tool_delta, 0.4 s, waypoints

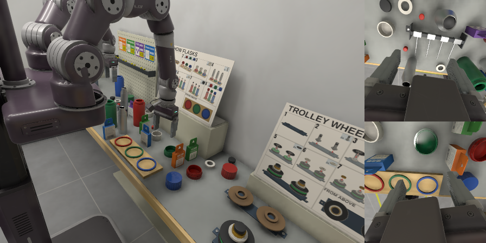R -32 448 763, -1 100 -1, 84 0 -54, 83. L -414 382 1245, 0 100 0, 66 0 -75, 94. Base. Camera 598, 5 46 89, 99 -10 0

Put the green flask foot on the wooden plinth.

R552512569500501478500 L499500500 B500500500
